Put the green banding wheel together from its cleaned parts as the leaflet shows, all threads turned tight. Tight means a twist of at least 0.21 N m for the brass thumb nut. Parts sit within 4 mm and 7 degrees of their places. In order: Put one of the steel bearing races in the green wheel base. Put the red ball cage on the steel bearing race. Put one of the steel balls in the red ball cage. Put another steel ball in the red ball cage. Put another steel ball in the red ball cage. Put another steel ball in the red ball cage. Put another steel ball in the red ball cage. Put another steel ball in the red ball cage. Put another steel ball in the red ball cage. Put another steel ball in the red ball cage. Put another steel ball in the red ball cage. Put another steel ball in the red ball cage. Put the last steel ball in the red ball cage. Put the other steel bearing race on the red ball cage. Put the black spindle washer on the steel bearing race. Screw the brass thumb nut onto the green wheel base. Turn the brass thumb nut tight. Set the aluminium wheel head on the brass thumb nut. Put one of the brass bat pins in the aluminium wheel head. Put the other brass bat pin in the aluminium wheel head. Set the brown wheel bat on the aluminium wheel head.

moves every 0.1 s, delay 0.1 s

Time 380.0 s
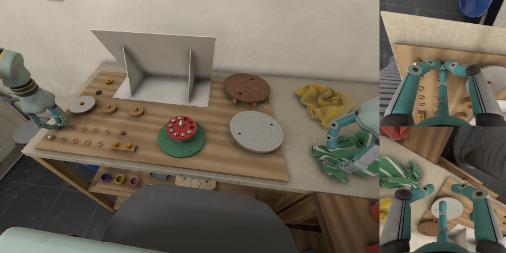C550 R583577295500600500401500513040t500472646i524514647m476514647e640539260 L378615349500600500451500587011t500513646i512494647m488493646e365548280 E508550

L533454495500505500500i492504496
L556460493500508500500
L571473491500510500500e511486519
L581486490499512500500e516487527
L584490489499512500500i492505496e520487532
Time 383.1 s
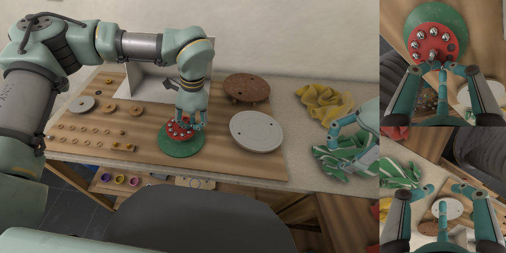C550 R583577295500600500401500513040t500472646i524514647m476514647e639539259 L501601337500600499512501599011t500513646i512494647m488493646e431537330 E508550

L497499499
hold
hold
hold
Lt500496498i495503498m505502498
L499498499t500499500i499501500m501500500
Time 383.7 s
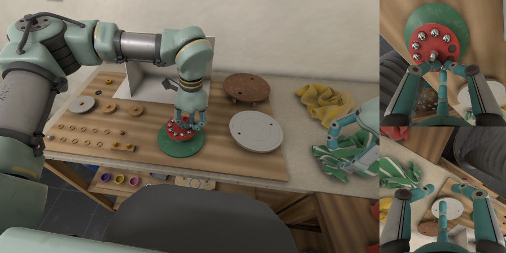C550 R583577295500600500401500513040t500472646i524514647m476514647e639539259 L500601336500600499512501599011t500513646i512494647m488493646e430537330 E508550

Lt500501500i501500500m499500500
L499497499t500503500i502499500m498499500
Lt500504499i503498499m497498499
Lt500504500i503498500m496498500
Lt500503500i503498500m498499500
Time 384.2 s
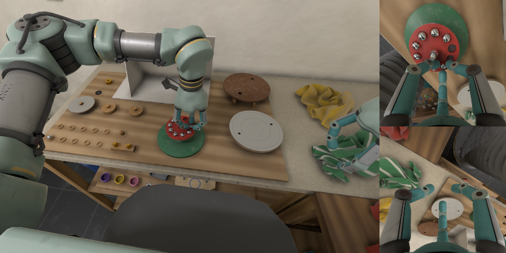C550 R583577295500600500401500513040t500472646i524514647m476514647e639539259 L500601337500600499512501599018t500517646i514492647m485492646e430537330 E508550

hold
Lt500501500
L499497499
L499489499m500499500
L495479499
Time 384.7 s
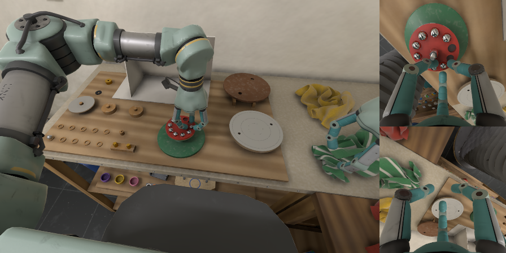C550 R583577295500600500401500513040t500472646i524514647m476514647e639539259 L500600336500600499512501599022t500519646i517491647m484491646e430537330 E508550

L476475499501497500500
L452478499501493500500
L430489499500490500500
L418498499500489500500
L414505499500488500500
